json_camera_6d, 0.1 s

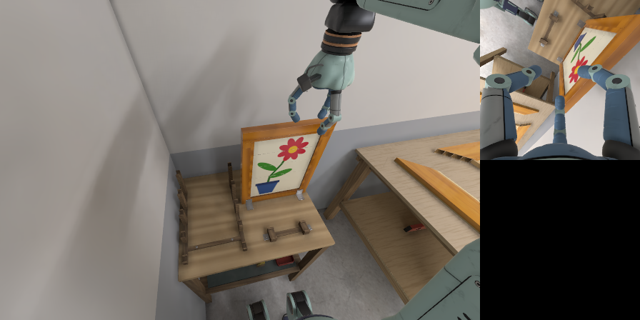R 180 -99 437, 0 69 72, -21 -70 68, 62, tips 0 -39 147, 33 19 147, -34 19 147. Base. Head -12 46. Camera 739, 0 -70 -72
{"arm": {"position": [0.180, -0.099, 0.437], "rotation": [-0.978, 0.152, -0.140, -0.206, -0.705, 0.679], "gripper": 0.062, "thumb": [0.000, -0.039, 0.147], "index": [0.033, 0.019, 0.147], "middle": [-0.034, 0.019, 0.147]}, "base": [0.000, 0.000, 0.000], "head": [-0.201, 0.801]}

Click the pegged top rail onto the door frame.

{"done": true}
